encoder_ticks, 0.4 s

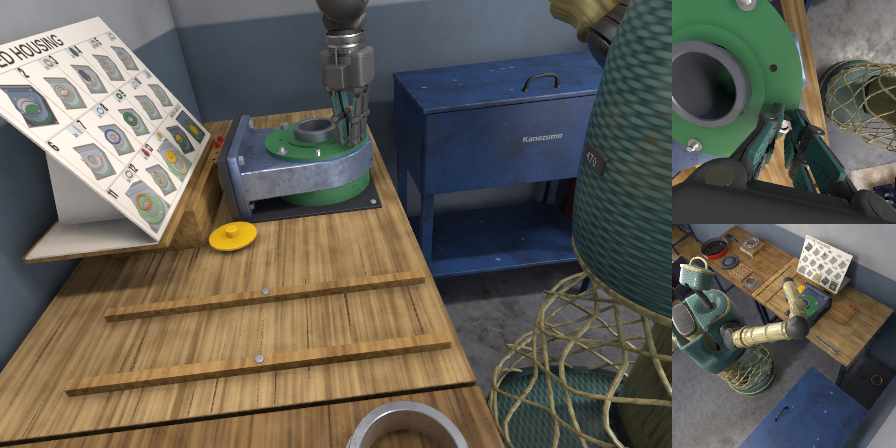R joints 137 45 49 129 -66 -68 -1, 557 -165 986, 0 0 -100, -93 37 0, 13. Torso joints 562. Base. Camera 481 559 1266, 14 -82 -55, -99 -11 -9
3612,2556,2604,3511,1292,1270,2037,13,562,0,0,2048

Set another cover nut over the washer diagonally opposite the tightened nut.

3630,2543,2580,3513,1301,1290,2172,24,562,0,0,2048
